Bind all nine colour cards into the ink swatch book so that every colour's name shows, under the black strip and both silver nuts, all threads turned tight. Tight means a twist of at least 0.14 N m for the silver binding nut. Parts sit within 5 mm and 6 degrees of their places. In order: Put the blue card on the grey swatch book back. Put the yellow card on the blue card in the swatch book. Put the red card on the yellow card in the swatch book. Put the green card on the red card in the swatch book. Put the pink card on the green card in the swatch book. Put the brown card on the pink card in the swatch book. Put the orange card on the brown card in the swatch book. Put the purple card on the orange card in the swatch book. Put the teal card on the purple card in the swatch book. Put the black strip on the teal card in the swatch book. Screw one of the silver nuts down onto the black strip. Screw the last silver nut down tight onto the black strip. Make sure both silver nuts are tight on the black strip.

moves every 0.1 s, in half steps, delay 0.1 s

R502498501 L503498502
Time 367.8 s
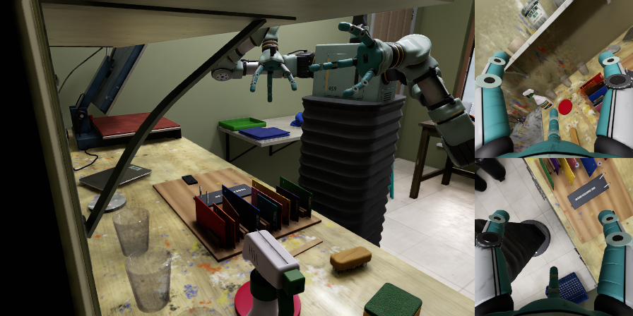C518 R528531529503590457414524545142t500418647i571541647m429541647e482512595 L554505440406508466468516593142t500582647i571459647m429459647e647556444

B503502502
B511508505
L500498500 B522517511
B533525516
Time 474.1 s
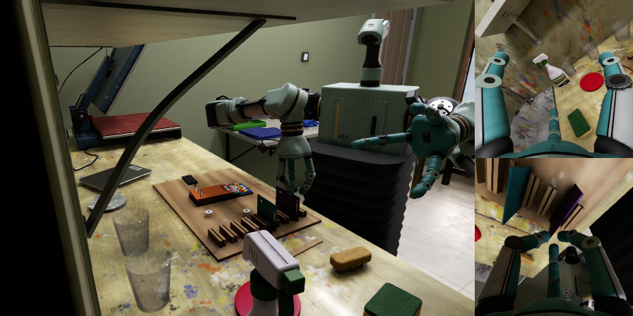C518 R536588443509599486585500552016t500484646i513508646m486508647e484546501 L567540383412508454455516588142t500582647i571459647m429459647e658592400

hold
hold
hold
hold
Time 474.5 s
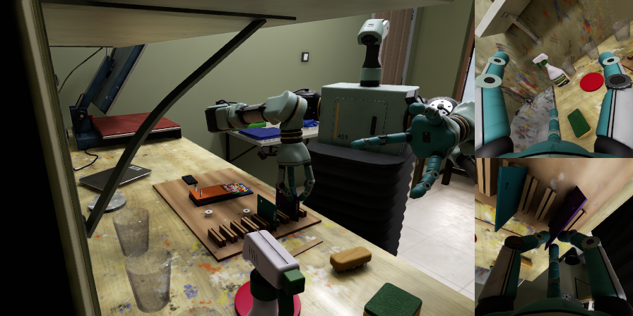C518 R536592443509599486585500552016t500484646i513508646m486508647e484549501 L567540383412508454455516588142t500582647i571459647m429459647e658592400

Rt500504500i497498500m504498500
R500500503t500505500i496498500m505497500
Rt500505500i496498500
Rt500505500i496498500m505497500
Rt500499500i496498500m505497500
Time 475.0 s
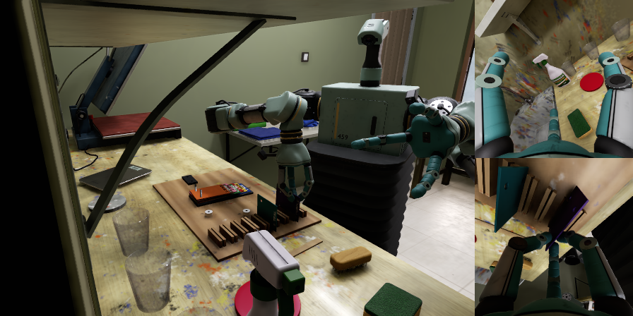C518 R536592443509599486585500552008t500488647i511506647m490506647e484549501 L567540383412508454455516588142t500582647i571459647m429459647e658592400

Rt500499500i496497500m505497500
Rt500503499i497498499m503498498
Rt500509497i492495495m509495494
Rt500514493i487492490m514492489
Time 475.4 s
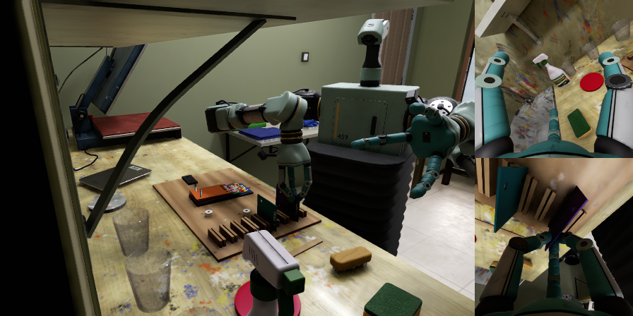C518 R536592443509599486585500552003t500488647i508504647m493504648e484549501 L567540383412508454455516588142t500582647i571459647m429459647e658592400

Rt500514492i485491488m516490488
R502498501t500514493i485491490
Rm515490490
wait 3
R500482503
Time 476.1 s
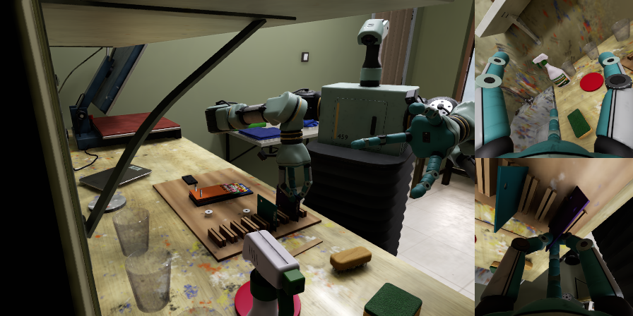C518 R536592443509599485585500552000t500491647i506504646m495504646e484549501 L567540383412508454455516588142t500582647i571459647m429459647e658592400

R499464504
R495436511500494500500
R487420525502484501500
R461418553500460503500
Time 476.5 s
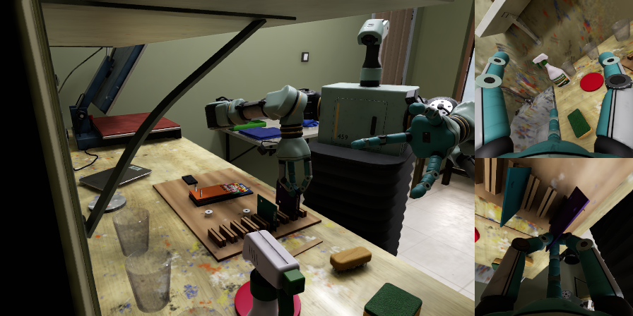C518 R536586444509599486584500554000t500491647i506504646m495504646e484546501 L567540383412508454455516588142t500582647i571459647m429459647e658592400

R436428584498436503500
R409448607488418499500
R395466619479412492500i485491489m514490490
R386484618466416485500
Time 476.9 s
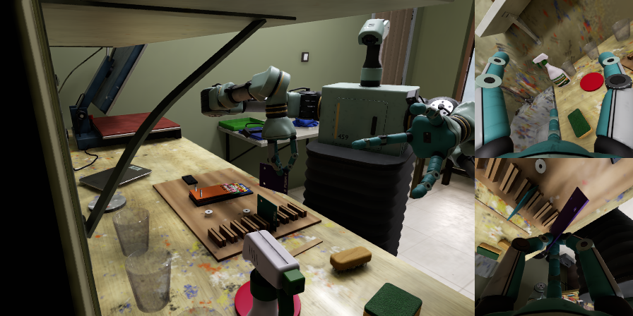C518 R526576456513598487562503578000t500491647i506504646m495504646e478537514 L567540383412508454455516588142t500582647i571459647m429459647e658592400

R387494610455422477500
R388504599445432474500
R390510588435442470500
R394516576427452471500i486491490m513491491
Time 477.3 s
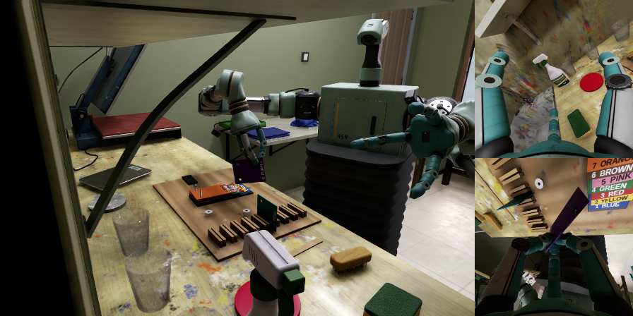C518 R509575472533590473527519595000t500491647i506504646m494504646e472543548 L567540383412508454455516588142t500582647i571459647m429459647e658592400

R400520565423462473500
R408522554421472476500
R416524543421480479500
R426526533421486482500
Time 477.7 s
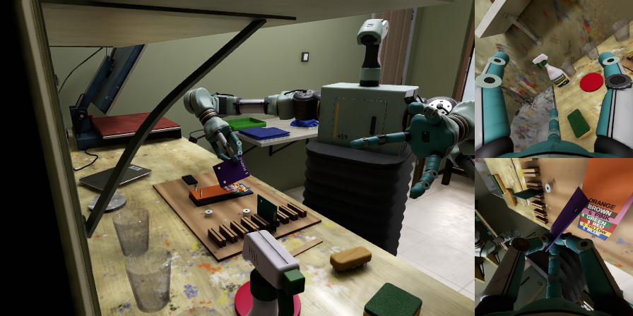C518 R493578482554567449513553584000t500491647i506504646m494504646e478551577 L566540384412509454455516588142t500582647i571459647m429459647e658592400

R432528525422490488500
R440530518423494490500
R445534514425498494500
R453536510431502496500
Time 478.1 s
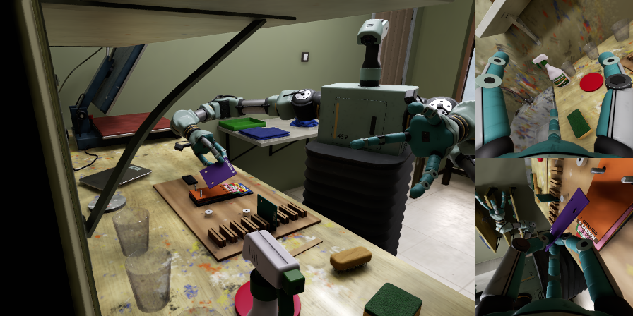C518 R482582485562536431515582556000t500491647i506504646m494504646e482554586 L566540383412509454455516588142t500582647i571459647m429459647e658592400

R462538504440504498500t500514492i485491489
R472538501453506500500
R483534500466504500500
R493524500
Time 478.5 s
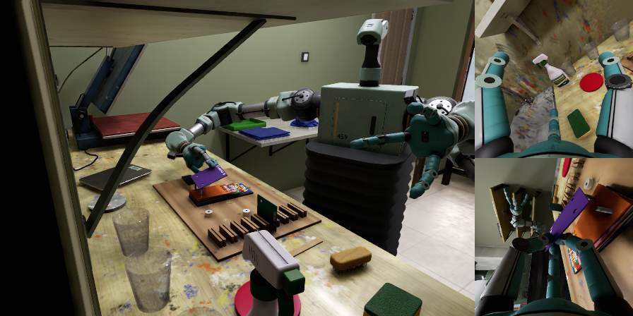C518 R476588486561511422517595527000t500491646i506505646m494504646e482561585 L566540383412509454455516588142t500582647i571459647m429459647e658592400

R500514500490500500500m512491492
hold
hold
Ri484492489
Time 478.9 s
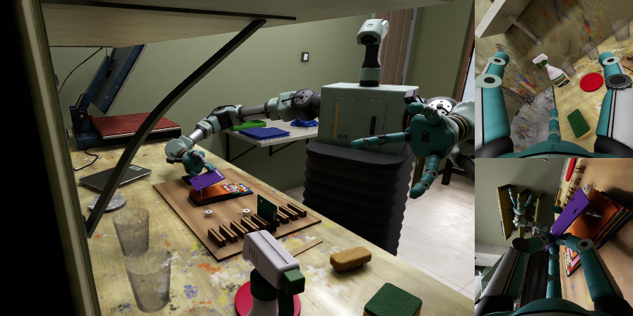C518 R475590486561506421517596521000t500491646i506505646m494504646e483564584 L566540383412509454455516588142t500582647i571459647m429459647e658592400

hold
Rt500513493i486490490
R503496500
Rm516490488
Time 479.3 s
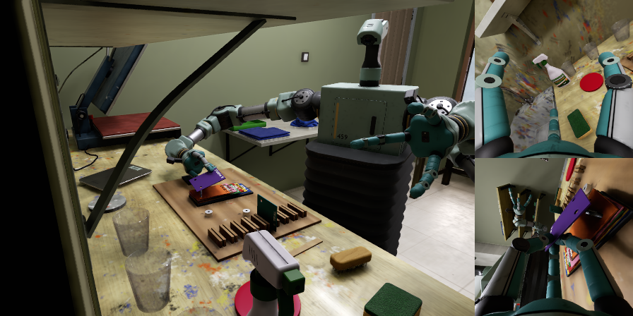C518 R475590486561506421517596521000t500491646i506505646m494504647e483564584 L566540383412509454455516588142t500582647i571459647m429459647e658592400

Ri486491490
R506496499
R507494498m515490489
Rt500514492
